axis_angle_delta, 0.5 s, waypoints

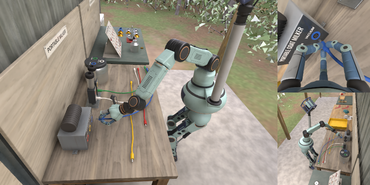R 568 473 891, 78 7 -62, -57 -34 -75, 12, tips 0 -11 145, 14 7 145, -13 7 145. Base. Camera 291 1057 1607, 10 -77 -63, -98 -20 8

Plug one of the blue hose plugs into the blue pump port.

position: 1.7 0.7 -0.1; rotation: 0.14 -0.61 -0.78 3.0; gripper: 0.0; thumb: 0.0 0.4 -0.2; index: -2.2 -0.5 -1.2; middle: 2.1 -0.6 -1.2
base: 0.0 0.0 0.0
